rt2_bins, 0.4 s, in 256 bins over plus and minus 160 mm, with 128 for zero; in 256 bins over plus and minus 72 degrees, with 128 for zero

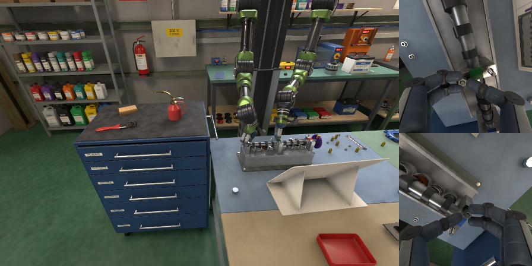R 531 -265 157, 0 0 -100, 66 -75 0, 8, tips 0 -13 127, 12 13 131, -12 11 130. L 489 -83 157, 0 1 -100, 92 -38 0, 4, tips 0 10 130, 12 -13 131, -12 -10 131. Base. Camera 1364 -581 802, -83 4 -56, 6 100 -2

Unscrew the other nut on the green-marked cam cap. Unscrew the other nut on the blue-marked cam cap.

0 130 128 128 128 128 56 227 128 127 129 128 130 128 128 131 128 129 129 129 128 128 172 255 128 125 124 128 133 126 128 132 126 128 128 128
